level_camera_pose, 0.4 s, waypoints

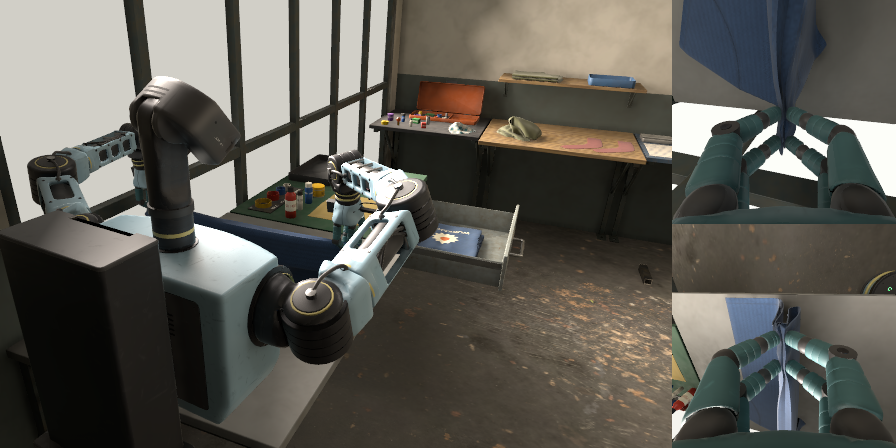R 50 566 1158, 8 98 20, -37 21 -91, 2, tips 18 -10 129, 19 8 128, -19 9 129, -19 -10 129. L -502 567 1384, 8 98 19, -37 21 -91, 2, tips 18 9 129, 19 -9 129, -19 -9 129, -19 8 129. Base. Camera 1512, 1 40 91, 100 -3 0
R513641540508598520463521409002t500500500i500500500m500500500r500500500 L374642596508598519463521409002t500500500i500500500m500500500r500500500 B500500500

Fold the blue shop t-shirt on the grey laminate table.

R514636544509597521463523410000t500524486i500467475m500466474r500535474 L376636601509597522463524410000t500476485i500535474m500536473r500465474
